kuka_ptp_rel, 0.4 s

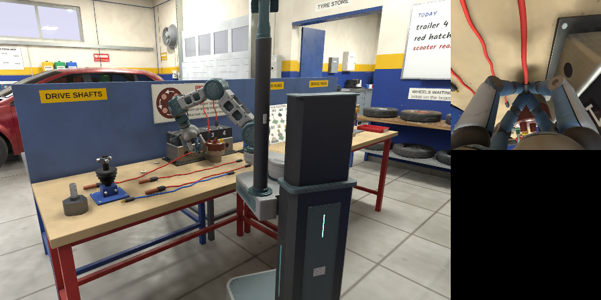R joints -28 -28 37 86 53 59 36, 552 292 99, 23 -39 -89, 85 -36 38, 10, tips 0 -19 155, 19 0 156, 0 10 151, -8 0 151. Torso joints 517. Base. Camera -951 535 500, 93 -25 -26, -26 -96 -1

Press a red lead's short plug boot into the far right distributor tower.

PTP_REL {A1 16.29, A2 -4.38, A3 -26.56, A4 23.14, A5 -37.66, A6 -7.31, A7 28.26}
GRIP(0.0)
SET_thumb({thumb_x 0.0, thumb_y 14.7, thumb_z -13.3})
SET_index({index_x -17.7, index_y 0.0, index_z -23.2})
SET_middle({middle_x 0.0, middle_y -17.7, middle_z -20.2})
SET_ring({ring_x 18.0, ring_y 0.0, ring_z -20.4})
